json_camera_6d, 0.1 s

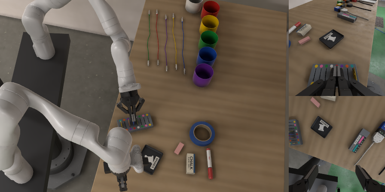R -83 278 1235, -1 44 90, 16 88 -44, 85. L -51 87 1502, 14 93 34, -97 20 -15, 0. Camera 1450, 4 -47 -88
{"right": {"position": [-0.083, 0.278, 1.235], "rotation": [0.987, -0.140, 0.085, 0.163, 0.885, -0.437], "gripper": 0.085}, "left": {"position": [-0.051, 0.087, 1.502], "rotation": [0.212, 0.304, -0.929, -0.967, 0.204, -0.154], "gripper": 0.000}}

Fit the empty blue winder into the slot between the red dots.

{"right": {"position": [-0.083, 0.278, 1.235], "rotation": [0.987, -0.140, 0.085, 0.163, 0.885, -0.437], "gripper": 0.085}, "left": {"position": [-0.051, 0.088, 1.504], "rotation": [0.212, 0.305, -0.929, -0.967, 0.205, -0.153], "gripper": 0.000}}
